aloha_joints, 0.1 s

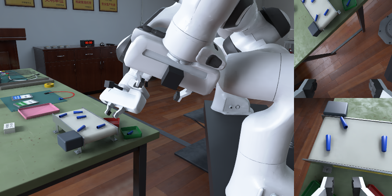R joints 63 37 -14 103 128 16 51, 530 158 83, 36 67 -65, 88 -48 0, 27. L joints -79 -88 38 174 68 101 31, 317 420 262, 42 -28 -86, -90 -26 -35, 80. Camera 246 930 402, 18 -94 -30, -98 -20 2
[-1.370, -1.532, 0.671, 3.033, 1.184, 1.769, 0.542, 1.00, 1.100, 0.650, -0.237, 1.800, 2.230, 0.276, 0.898, 0.33]

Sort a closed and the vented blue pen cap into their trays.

[-1.371, -1.529, 0.672, 3.032, 1.185, 1.769, 0.541, 1.00, 1.050, 0.724, -0.223, 1.639, 2.182, 0.173, 1.019, 0.33]
